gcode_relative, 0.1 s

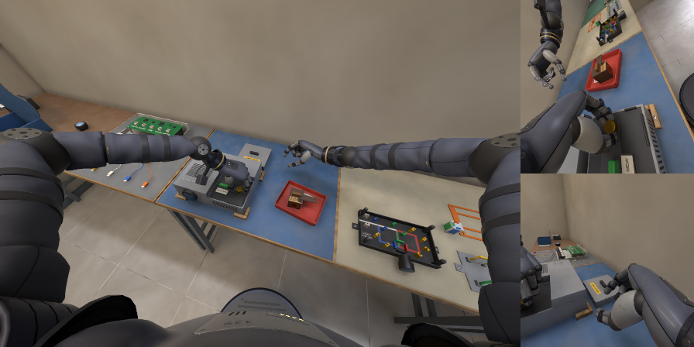R 617 -71 135, -7 71 -70, 83 43 36, 16, tips 15 25 125, 15 69 126, 7 43 74, -10 40 66, -21 39 60. L 499 112 83, 1 1 -100, -11 99 1, 17, tips 15 -30 124, 24 -63 125, 6 -61 125, -10 -43 55, -22 -42 51. Base. Head 4 50. Camera 126 5 629, 64 5 -77, 7 -100 0

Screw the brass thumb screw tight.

T1 G91 G1 X0.0 Y0.0 Z0.0 A0.0 B0.0 C0.0 S16.0
T2 G91 G1 X0.0 Y0.3 Z-0.7 A0.4 B0.0 C-10.7 S1.8
